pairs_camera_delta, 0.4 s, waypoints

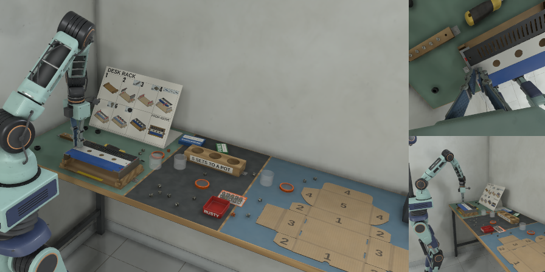R -518 24 1777, -9 89 45, 81 33 -48, 9. Base. Camera 962, 9 -89 -45

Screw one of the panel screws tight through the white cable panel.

position x=-1 y=+0 z=+0 rotation rx=-5.1 ry=+44.1 rz=+22.5 grip=-9 | base forward=+0 left=+0 turn_left=+0.0
